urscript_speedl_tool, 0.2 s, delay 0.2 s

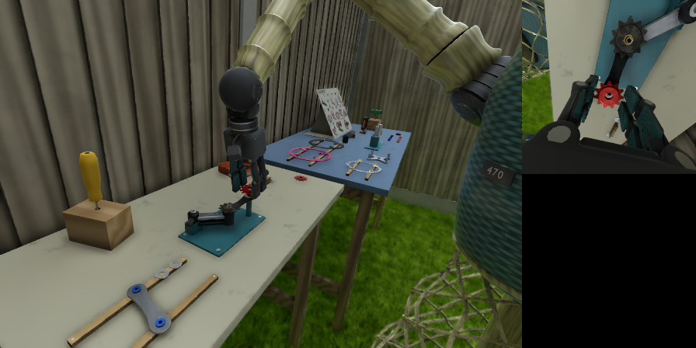R -13 272 597, 11 98 18, -85 0 52, 45. Camera 369, 2 38 93, 100 -6 0

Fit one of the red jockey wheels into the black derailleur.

speedl(in_tool([0.001, 0.001, 0.004, 0.00, 0.00, 0.00]), a=5)
rq_move(168)
